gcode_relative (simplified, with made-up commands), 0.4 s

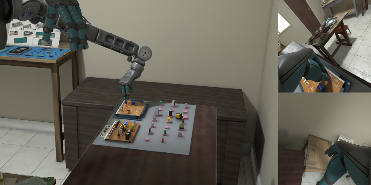R 632 -72 506, 0 0 -100, 100 0 0, 96, tips 15 -12 123, 21 106 124, 4 106 125, -13 107 122. L 172 689 44, -1 1 -100, 0 100 1, 0, tips 14 -40 126, 17 -50 125, 7 -44 66, -10 -42 59. Base. Camera 1262 -611 682, -58 74 -34, 78 62 2

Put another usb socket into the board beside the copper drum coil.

T2 G91 G1 X0.4 Y-0.2 Z1.1
T2 M100 (thumb) 0.0 0.3 -0.3
T2 M100 (index) -0.1 0.2 -0.1
T2 M100 (middle) -0.6 0.0 5.4
T2 M100 (ring) 0.0 1.2 4.4
